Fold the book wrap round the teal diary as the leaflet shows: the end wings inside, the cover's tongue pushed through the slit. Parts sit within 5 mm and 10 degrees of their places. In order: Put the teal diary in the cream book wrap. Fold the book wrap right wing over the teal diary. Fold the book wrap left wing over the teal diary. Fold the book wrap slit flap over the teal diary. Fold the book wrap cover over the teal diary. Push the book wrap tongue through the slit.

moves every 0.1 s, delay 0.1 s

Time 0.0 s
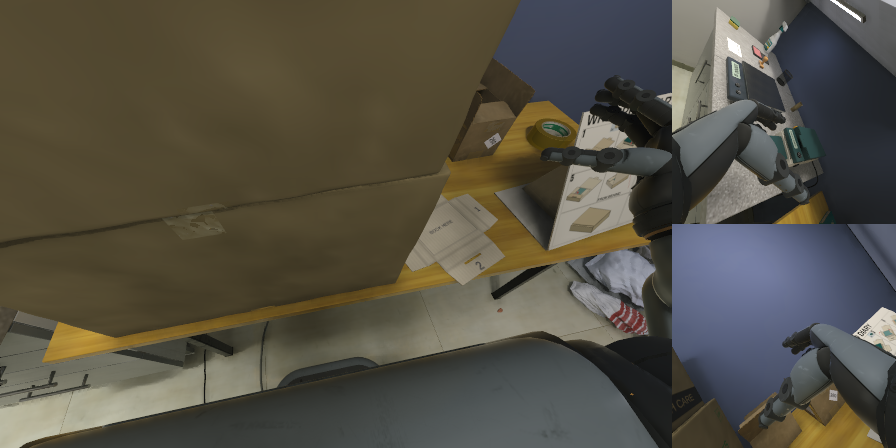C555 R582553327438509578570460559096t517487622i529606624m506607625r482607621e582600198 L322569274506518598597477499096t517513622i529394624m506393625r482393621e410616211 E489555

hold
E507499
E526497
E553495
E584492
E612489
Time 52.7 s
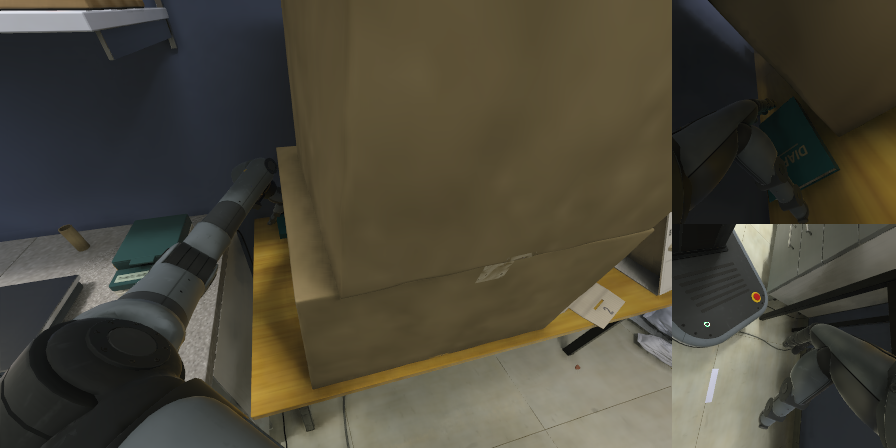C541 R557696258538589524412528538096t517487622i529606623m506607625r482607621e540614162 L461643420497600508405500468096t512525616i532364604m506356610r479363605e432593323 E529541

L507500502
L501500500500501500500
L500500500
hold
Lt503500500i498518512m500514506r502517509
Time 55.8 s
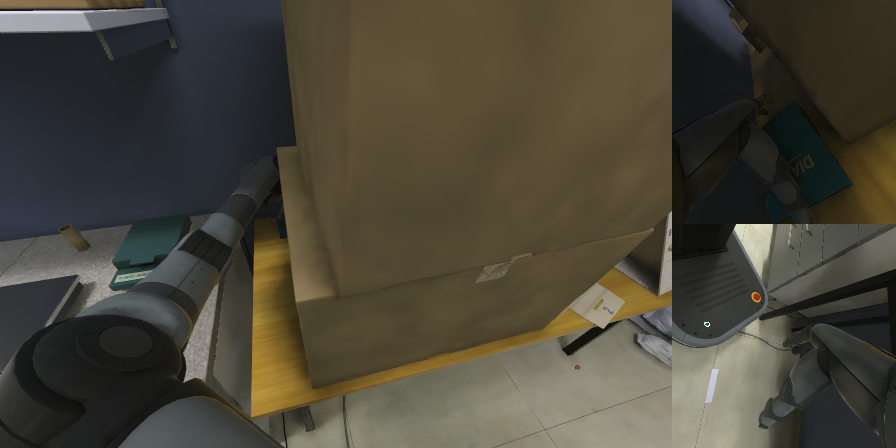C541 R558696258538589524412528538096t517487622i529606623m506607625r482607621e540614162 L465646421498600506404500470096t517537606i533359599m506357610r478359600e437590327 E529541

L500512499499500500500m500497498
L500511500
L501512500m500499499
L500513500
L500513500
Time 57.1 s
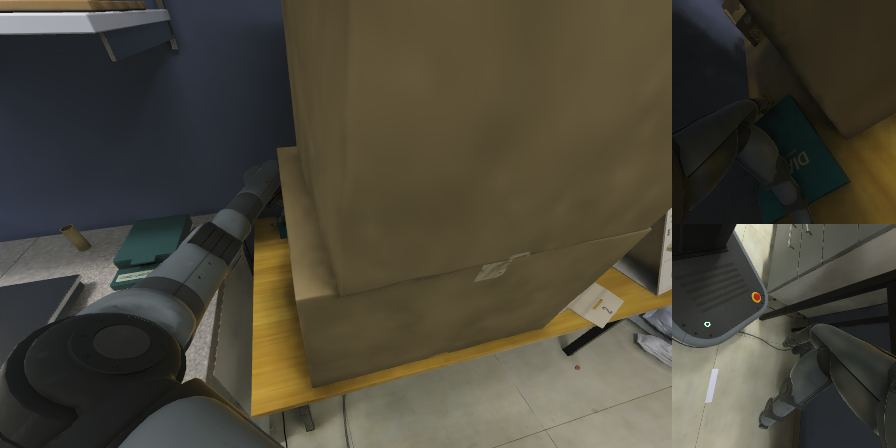C541 R558696258538589524412527538096t517487622i529606623m506607625r482607621e540614163 L464650423495600505405496470096t517537606i533359599m506354608r478359600e442588330 E529541

hold
hold
L499507499499501498500
L497504498498501500500
L495503498
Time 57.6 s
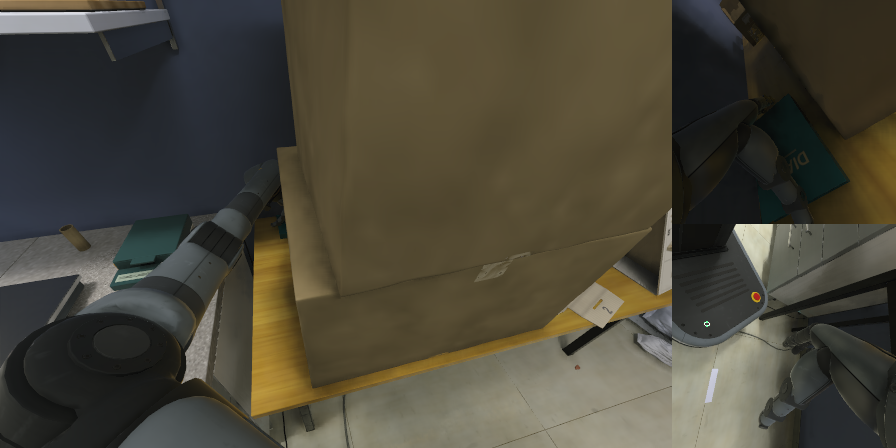C541 R558696258538589524412528538096t517487622i529606623m506607625r482607621e540614162 L464650422493600503404495471096t517537606i533359599m506354608r478359600e442588330 E529541

L493502496
L492501495500499498500
L490501495500498498500
L488502495500496499500
R499500500 L488502494500495499500
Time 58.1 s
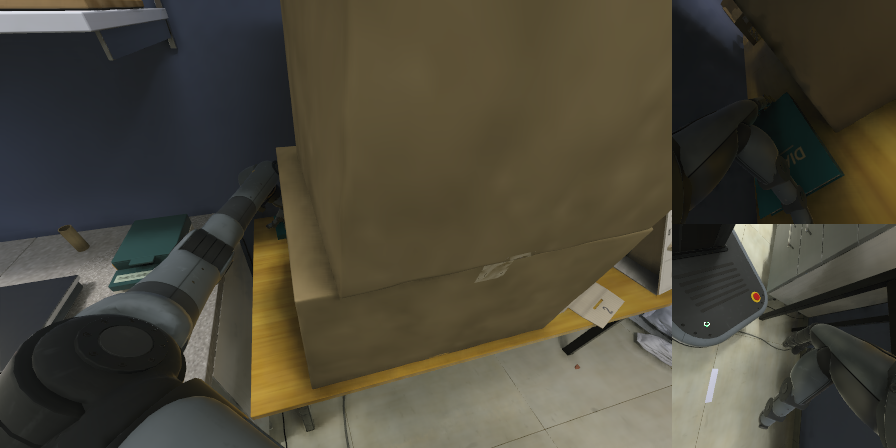C541 R557696258538589524412528538096t517487622i529606623m506607625r482607621e540614162 L460650419495600502405496469096t517537606i533359598m506353607r478359600e438590327 E529541

L488502493500493499500i500500499m500501501
L488502493500491500500m500502501r500501500
L488502493500489500500m500502502
L489502492500487500500
L489502492500485500500
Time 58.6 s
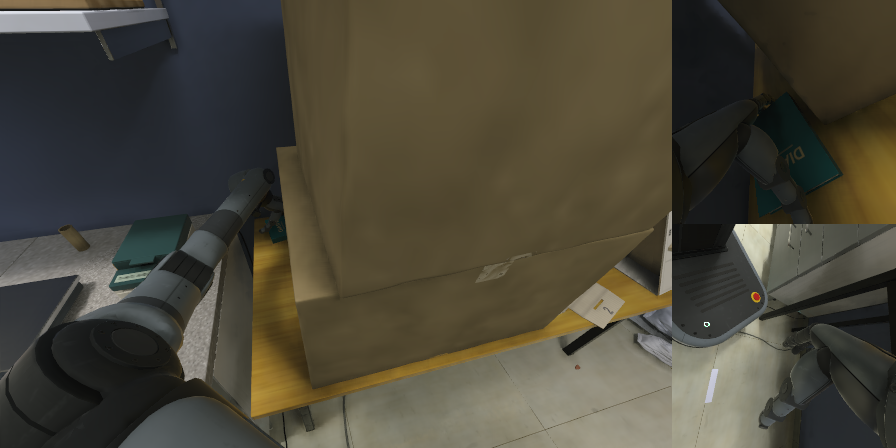C541 R557696258538589524412528538096t517487622i529606623m506607625r482607621e540614162 L454650416494600502411496454096t516537606i533359597m506354608r478359600e429597320 E529541

L488503492499483500500
L488502492500480500500
L489502491500479500500
L490503491500478500500
L490503492500478500500
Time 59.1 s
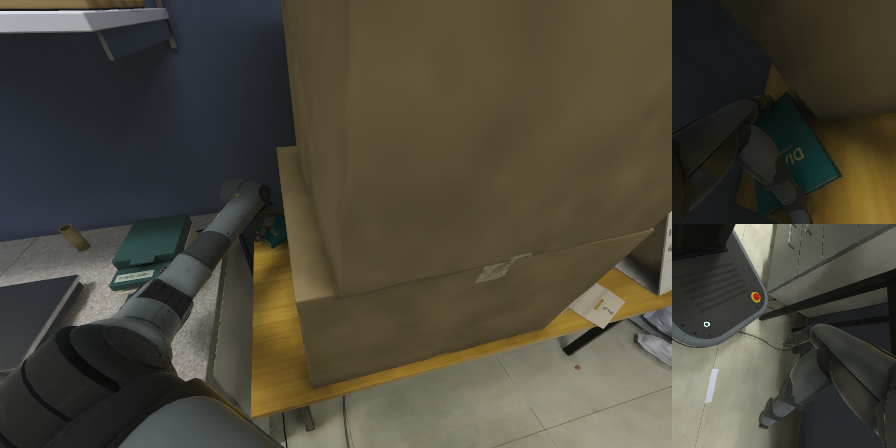C541 R557696258538589524412528538096t517487622i529606623m506607625r482607621e540614162 L448650412494600500433496426096t516537606i533359597m506353607r478359600e421604309 E529541

L491502492499478500500
L492502493500478500500i500501501m500501500r500500501
L493502493500480500500
L494502493500482500500
L494502494500483500500i500500501m500499500
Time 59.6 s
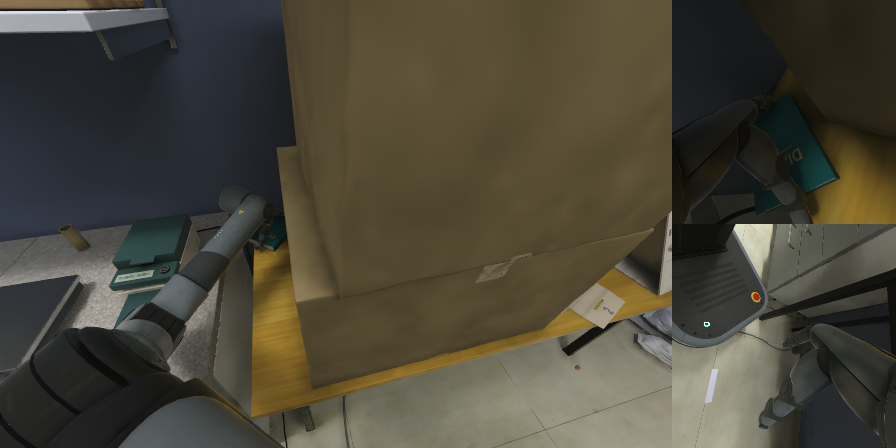C541 R557696258538589524412528538096t517487622i529606623m506607625r482607621e540614162 L444650408495600497466496406096t516537606i533359598m506354607r478358599e419610301 E529541

L494502495500485500500m500500501r500503503
L494503495500488500500m500502502r500504504
L494503495500490500500
L495503495499493500500
L497503496499495500500m500499500r500501501
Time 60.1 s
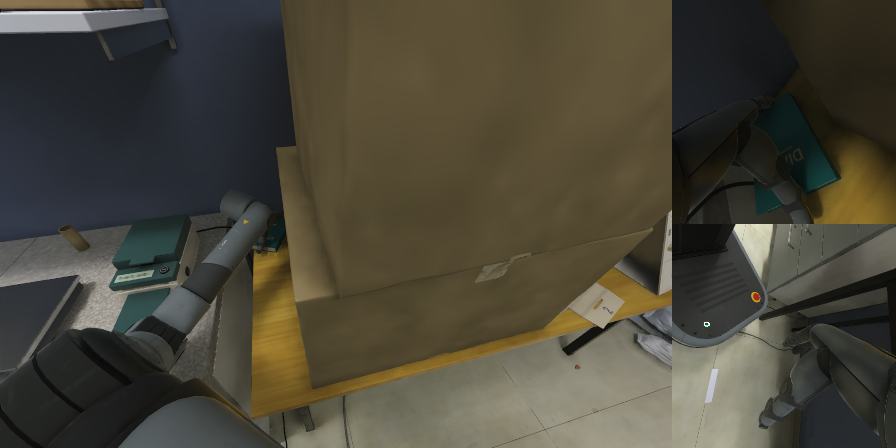C541 R557696258538589524412528538096t517487622i529606623m506607625r482607621e540614162 L441650406496600498489497401096t517537606i533359599m506354608r478358600e420613297 E529541

L497503497499496500500
L498503497r500502501
L498499498m500502501r500503502
R500500500 L499495499r500504503
L499488499r500503504
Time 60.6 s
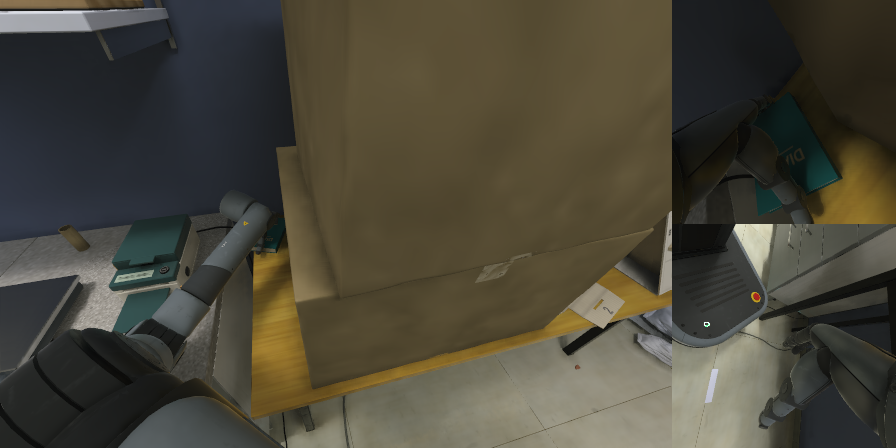C541 R557696258538589524412528538096t517487622i529606623m506607625r482607621e540614162 L440649404496600497493496400096t517537606i533359599m506353608r479360600e420614295 E529541

L500484500r500504505
L501489500r500500501
Lr500497497
L500500500
hold
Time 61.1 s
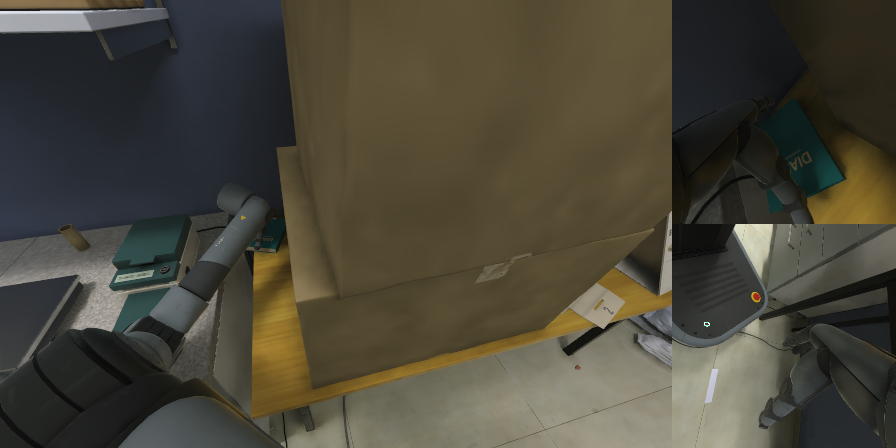C541 R557696258538589524412528538096t517487622i529606623m506607625r482607621e540614162 L440644404496600496493496400096t517537606i533359599m506354608r479360602e419613296 E529541

hold
hold
hold
R500500499
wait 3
L500491500t500494504i497524518m500529511r503524515
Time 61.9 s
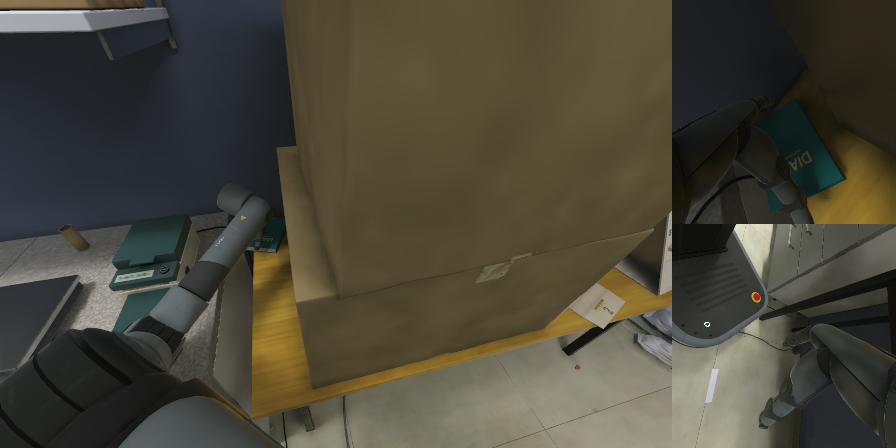C541 R557696258538589524412528538096t517487622i529606623m506607625r482607621e540614162 L440644404496600496493496400096t517537606i533359599m506354608r478359601e419613296 E529541

L500484500500501500500t500492508
L499487501500506500500t500488509i498520514
L498494501500512500500t500492507i499507504m500507502
L498497502501520500500t500493503i500507503m500505501
L497497503502527499500t500503499i500501501m500501500
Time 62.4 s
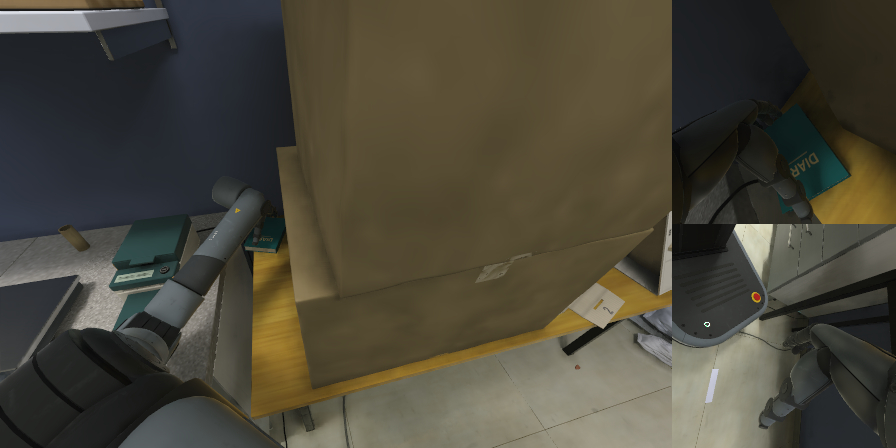C541 R557696258538589524412528538096t517487622i529606623m506607625r482607621e540614162 L440639405496600497483496401096t517526615i530383617m506383619r481383615e417611298 E529541

L497496503502530499500t500500499m500499499
L497496503502530499500t500496502i500502501m500500501
L497497503502530499500t500485506i500509503m500504501
L498497502501530499500t500499500i500500499m500499500
L499498502502530500500t500503498i500496498
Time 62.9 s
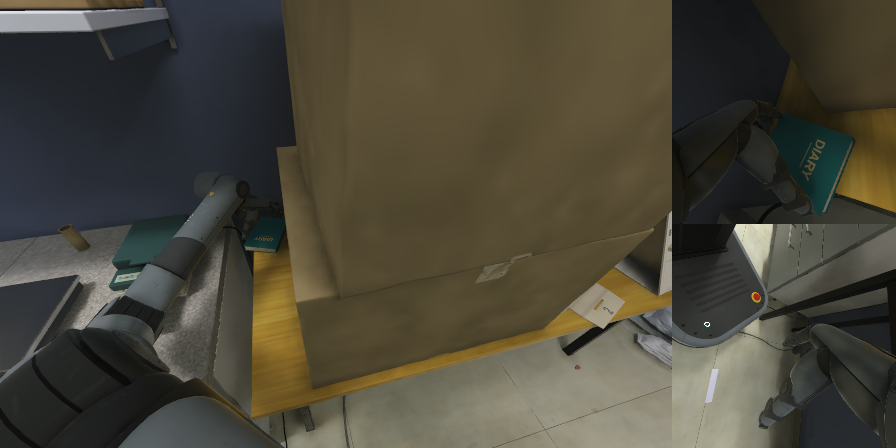C541 R557696258538589524412528538096t517487622i529606623m506607625r482607621e540614162 L438638406496600503434499425096t517520618i530388619m506385620r481383615e411603302 E529541

L501500501502530500500
L502501500502530500500
L501501501502530500500
L501501501502530501500
L502501500502529501500
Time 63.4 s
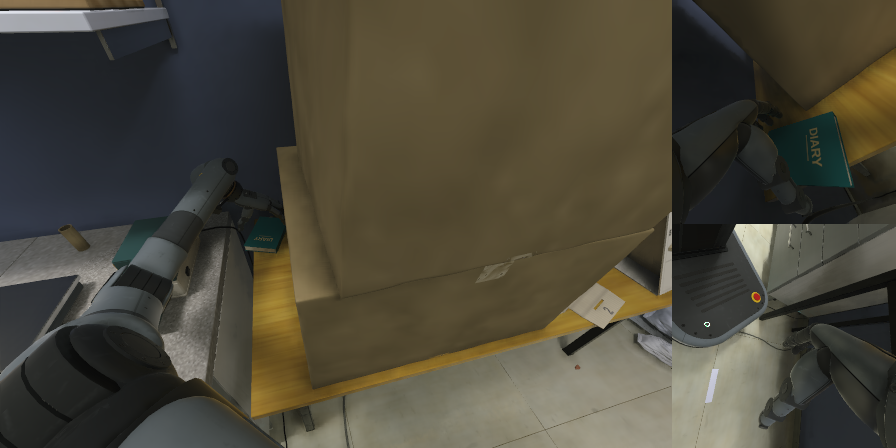C541 R557696258538589524412528538096t517487622i529606623m506607625r482607621e540614162 L439638407499600508403501474096t517523617i530384617m506383619r481383615e415595312 E529541

L501501500501523500500
L501501500501516500500
L501500500501508501500
hold
hold
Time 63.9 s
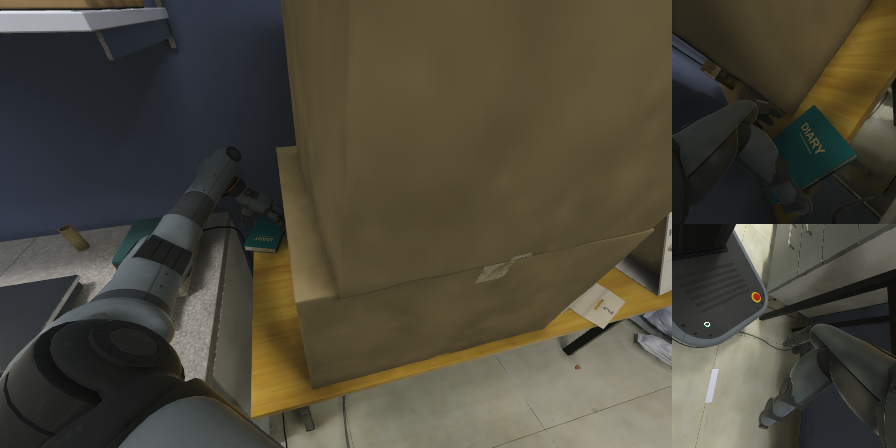C541 R557696258538589524412528538096t517487622i529606623m506607625r482607621e540614162 L439639407501599511401500512096t517523617i530384617m506383619r481383615e421588321 E529541

L501505500
L503511500
L503514500
L502515499
L501514499
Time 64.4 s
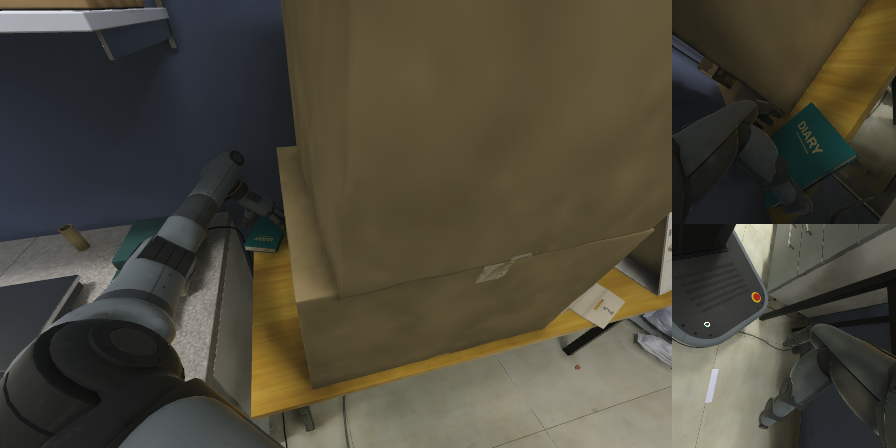C541 R557696258538589524412528538096t517487622i529606623m506607625r482607621e540614162 L440643407501599511401500511096t517523617i530384617m506383619r481383615e423589321 E529541

L500513500
L501510500
L500508500
hold
L500501500
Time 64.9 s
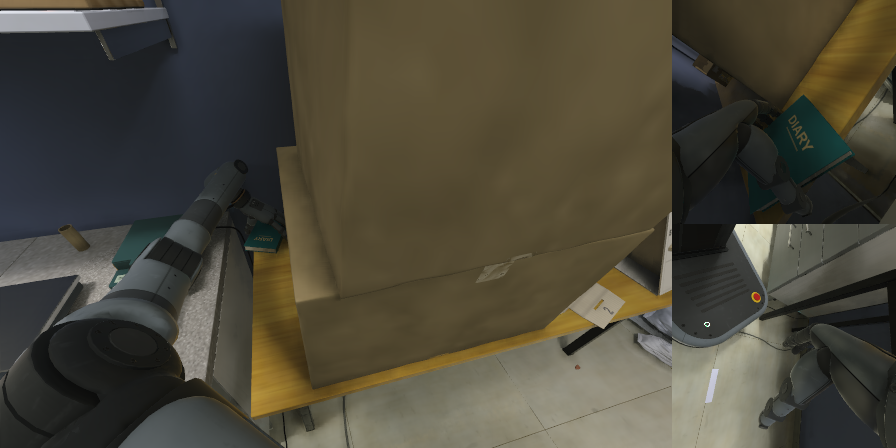C541 R557696258538589524412528538096t517487622i529606623m506607625r482607621e540614162 L441649407501599511401500511096t517523617i530384617m506383619r481383615e425590322 E529541

hold
hold
L501498500t500495502i500504502m500506503r501506504
L502496500
Lt500495502i500503502m500505503r501507503
Lt500497502i500502502m500504503r501507503
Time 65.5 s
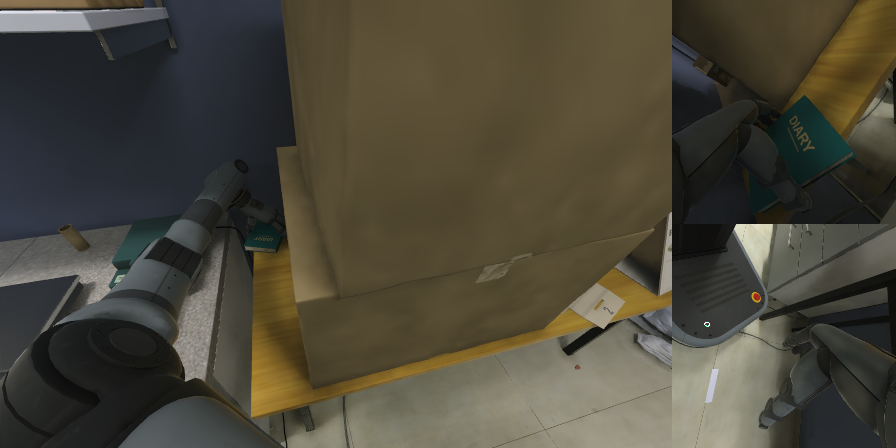C541 R557696258538589524412528538096t517487622i529606623m506607625r482607621e540614162 L441648407501599511401500511096t517519618i530388619m506388621r482388619e425590322 E529541

L500499499t500498502i500502502m500504503r501506502
Lt500497502i500504503m500505502
Lt500501499i499505503m500507501r500505500
Li499507503m500507501r500505500
Li500503501r500505500
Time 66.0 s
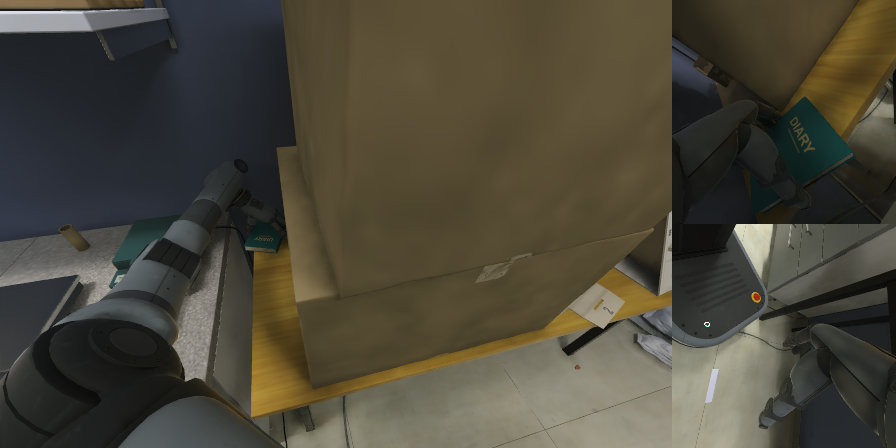C541 R557696258538589524412528538096t517487622i529606623m506607625r482607621e540614162 L441648407501599511401500511096t517518619i529390622m506394624r482396621e424591322 E529541

Lm500506500r500505500
R500500500 Lr500501500
Lm500506500
Lm500506501
Lm500507501
Lt500494502i500503501m500503501r500502501
Lt500482505i499510503m500506501r500504501
Lt500470506i499516504m500510501r500505501
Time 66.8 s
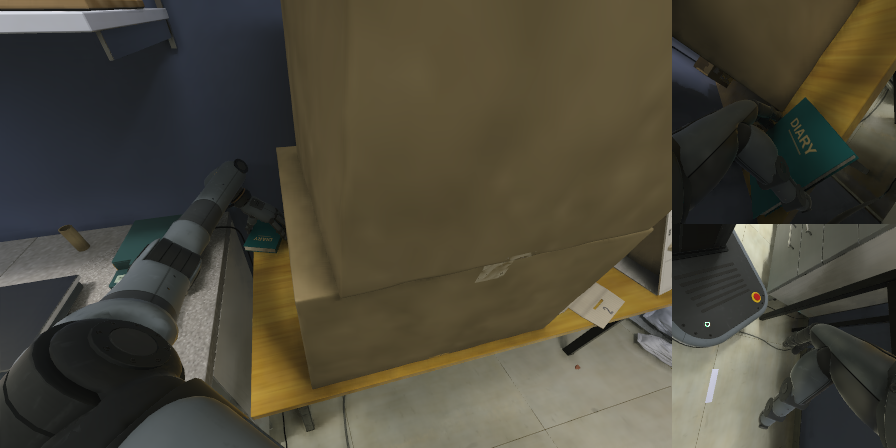C541 R557696258538589524412528538096t517487622i529606623m506607625r482607621e540614162 L441648407501599511401500511096t517519618i529393623m506399624r483399621e424591322 E529541

Lt500469505i499517504m500513500
Lt500471505i499517504r500507501
L500500500t500472504m500514500
L500498501
L500494500
L499487500
